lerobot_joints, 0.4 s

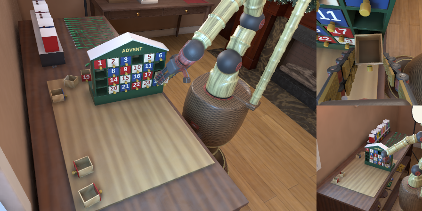R joints 0 -26 45 110 -37 65 122, 359 -152 146, -13 -55 -83, -98 21 1, 49. Torso joints 134. Camera 1095 444 778, -58 -48 -65, -70 70 11
{"j1.pos": 0.1, "j2.pos": -26.3, "j3.pos": 45.4, "j4.pos": 109.8, "j5.pos": -37.3, "j6.pos": 64.9, "j7.pos": 122.3, "grip.pos": 37, "t1.pos": 134.1}

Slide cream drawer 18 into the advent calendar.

{"j1.pos": 3.8, "j2.pos": -25.6, "j3.pos": 44.4, "j4.pos": 108.6, "j5.pos": -34.0, "j6.pos": 64.5, "j7.pos": 119.6, "grip.pos": 33, "t1.pos": 134.1}
